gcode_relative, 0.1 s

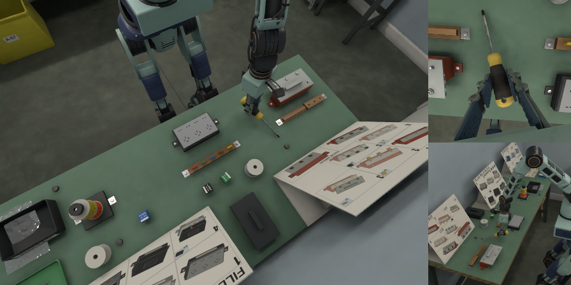R 460 115 61, 11 4 -99, 32 -95 0, 31. Base. Camera 681 -218 701, -26 21 -94, 52 85 5

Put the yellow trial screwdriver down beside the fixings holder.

G91 G1 X-1.6 Y-0.6 Z-9.2 A-0.7 B1.3 C-0.1 S24.6
